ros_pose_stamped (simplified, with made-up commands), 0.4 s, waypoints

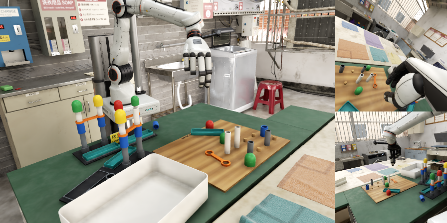R 647 151 1083, 13 -8 -99, 86 -49 15, 22, tips 21 45 177, 34 87 178, 9 88 178, -14 57 94, -30 55 84. Base. Camera 1417 -451 1317, -82 46 -34, 50 86 -6
pose: {position: {x: 0.6469, y: 0.1505, z: 1.0831}, orientation: {x: 0.863, y: 0.500, z: 0.035, w: 0.065}}
gripper: {position: 0.0216}
thumb: {thumb_x: 0.0210, thumb_y: 0.0449, thumb_z: 0.1769}
index: {index_x: 0.0337, index_y: 0.0875, index_z: 0.1782}
middle: {middle_x: 0.0091, middle_y: 0.0881, middle_z: 0.1777}
ring: {ring_x: -0.0143, ring_y: 0.0571, ring_z: 0.0936}
little: {little_x: -0.0303, little_y: 0.0552, little_z: 0.0844}
base: {forward: 0.0000, left: 0.0000, turn_left: 0.000}

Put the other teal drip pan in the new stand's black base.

pose: {position: {x: 0.6370, y: 0.2402, z: 0.9647}, orientation: {x: 0.895, y: 0.439, z: 0.036, w: 0.069}}
gripper: {position: 0.0215}
thumb: {thumb_x: 0.0209, thumb_y: 0.0448, thumb_z: 0.1769}
index: {index_x: 0.0346, index_y: 0.0868, index_z: 0.1781}
middle: {middle_x: 0.0092, middle_y: 0.0882, middle_z: 0.1776}
ring: {ring_x: -0.0140, ring_y: 0.0574, ring_z: 0.0932}
little: {little_x: -0.0299, little_y: 0.0553, little_z: 0.0843}
base: {forward: -0.0001, left: 0.0002, turn_left: 0.000}
